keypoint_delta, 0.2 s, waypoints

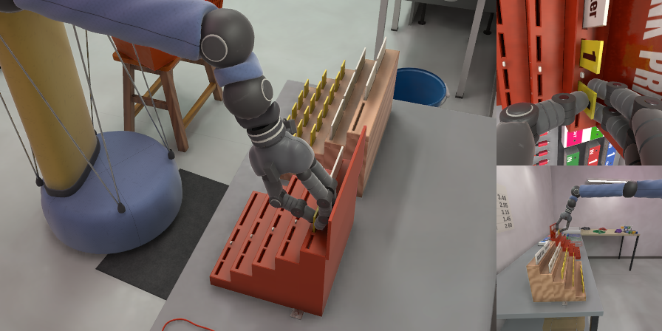R 74 844 756, 38 91 -14, 86 -41 -31, 0, tips 0 -1 172, 15 19 181, -15 19 180. Base. Camera 1054, -3 69 72, 100 4 0

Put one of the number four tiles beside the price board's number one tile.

R500501500500500500500501500t500501500i500498499m500499499 B500500500
